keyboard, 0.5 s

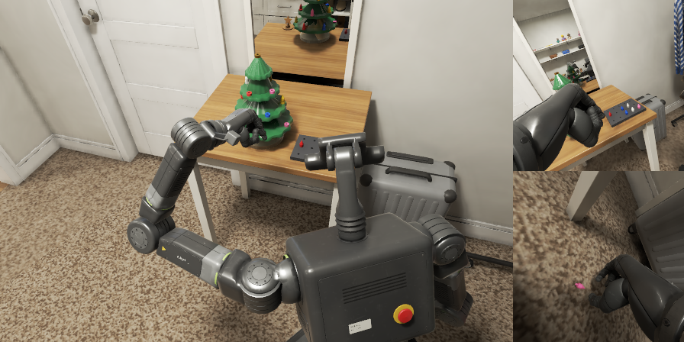R 401 1517 657, 17 97 -19, -20 22 95, 16, tips 15 26 124, 15 69 125, 6 43 74, -10 40 66, -21 39 60. L -22 590 723, 54 81 22, -38 47 -80, 0, tips 21 -44 80, 17 -48 125, 6 -44 74, -10 -40 66, -22 -39 60. Base. Camera 1596, -5 70 71, 100 7 0

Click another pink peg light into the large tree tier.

R> a4 f28 s4 i1 q1 x1
